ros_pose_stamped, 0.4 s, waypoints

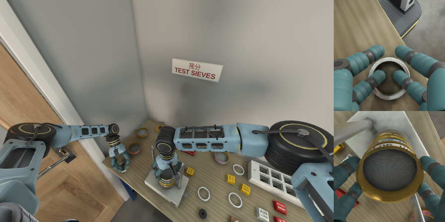R 366 84 140, 0 0 -100, -63 78 0, 69, tips 19 -42 131, 19 43 131, -19 43 131, -19 -42 131. L 367 340 26, -45 -42 -79, -69 73 0, 12, tips 19 14 131, 19 -14 131, -19 -13 131, -19 13 131. Base. Camera 137 24 661, 77 20 -61, 25 -97 0
right_pose: {position: {x: 0.3659, y: 0.0837, z: 0.1395}, orientation: {x: 0.333, y: -0.943, z: 0.002, w: 0.000}}
right_gripper: {position: 0.0687}
right_thumb: {thumb_x: 0.0190, thumb_y: -0.0417, thumb_z: 0.1311}
right_index: {index_x: 0.0186, index_y: 0.0432, index_z: 0.1313}
right_middle: {middle_x: -0.0186, middle_y: 0.0428, middle_z: 0.1313}
right_ring: {ring_x: -0.0186, ring_y: -0.0420, ring_z: 0.1312}
left_pose: {position: {x: 0.3675, y: 0.3403, z: 0.0260}, orientation: {x: 0.351, y: -0.877, z: 0.120, w: 0.304}}
left_gripper: {position: 0.0117}
left_thumb: {thumb_x: 0.0187, thumb_y: 0.0142, thumb_z: 0.1313}
left_index: {index_x: 0.0186, index_y: -0.0137, index_z: 0.1314}
left_middle: {middle_x: -0.0186, middle_y: -0.0131, middle_z: 0.1308}
left_ring: {ring_x: -0.0186, ring_y: 0.0134, ring_z: 0.1309}
base: {forward: 0.0000, left: 0.0000, turn_left: 0.000}

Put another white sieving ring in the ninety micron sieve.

right_pose: {position: {x: 0.3662, y: 0.0838, z: 0.1387}, orientation: {x: 0.336, y: -0.942, z: 0.003, w: -0.001}}
right_gripper: {position: 0.0835}
right_thumb: {thumb_x: 0.0191, thumb_y: -0.0516, thumb_z: 0.1310}
right_index: {index_x: 0.0186, index_y: 0.0520, index_z: 0.1313}
right_middle: {middle_x: -0.0186, middle_y: 0.0516, middle_z: 0.1312}
right_ring: {ring_x: -0.0186, ring_y: -0.0513, ring_z: 0.1312}
left_pose: {position: {x: 0.3676, y: 0.3403, z: 0.0256}, orientation: {x: 0.344, y: -0.880, z: 0.118, w: 0.306}}
left_gripper: {position: 0.0271}
left_thumb: {thumb_x: 0.0187, thumb_y: 0.0216, thumb_z: 0.1312}
left_index: {index_x: 0.0186, index_y: -0.0222, index_z: 0.1313}
left_middle: {middle_x: -0.0186, middle_y: -0.0297, middle_z: 0.1305}
left_ring: {ring_x: -0.0186, ring_y: 0.0280, ring_z: 0.1313}
base: {forward: 0.0005, left: 0.0001, turn_left: 0.000}
